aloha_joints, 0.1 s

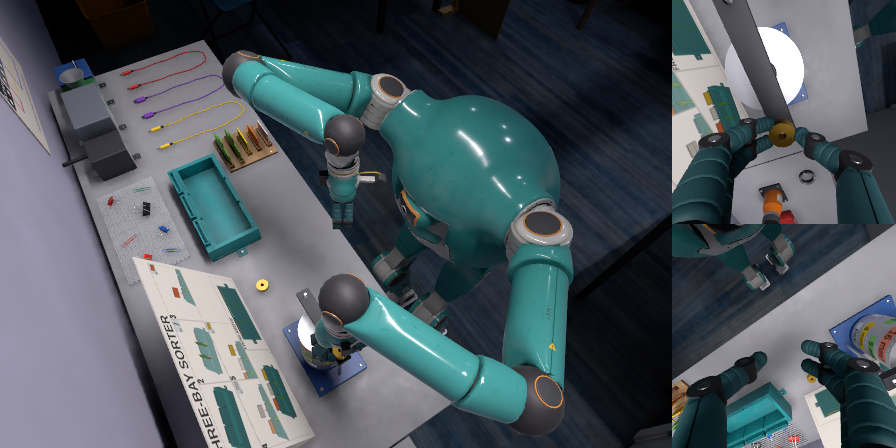R joints 130 59 -62 128 120 -96 48, 320 -79 217, 0 -1 -100, 59 81 0, 37, tips 0 -27 146, 12 27 147, -12 27 147. L joints 116 64 -61 101 -77 104 -142, 496 156 193, 0 1 -100, -88 48 0, 20, tips 0 19 145, 12 -18 147, -12 -19 147. Torso joints 381. Base. Camera 648 342 1007, -32 -43 -84, -81 59 0
[2.024, 1.115, -1.071, 1.770, -1.344, 1.822, -2.484, 0.16, 0.000, 0.019, 0.145, 0.012, -0.018, 0.147, -0.012, -0.019, 0.147, 2.261, 1.038, -1.075, 2.241, 2.095, -1.684, 0.838, 0.29, 0.000, -0.027, 0.146, 0.012, 0.027, 0.147, -0.012, 0.027, 0.147, 0.381, 0.000, 0.000, 0.000]

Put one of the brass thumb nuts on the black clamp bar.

[2.001, 1.110, -1.041, 1.771, -1.358, 1.836, -2.779, 0.05, 0.000, 0.016, 0.144, 0.012, -0.015, 0.146, -0.012, -0.016, 0.146, 2.261, 1.038, -1.076, 2.241, 2.095, -1.684, 0.838, 0.30, 0.000, -0.027, 0.146, 0.012, 0.027, 0.147, -0.012, 0.027, 0.147, 0.381, 0.000, 0.000, 0.000]
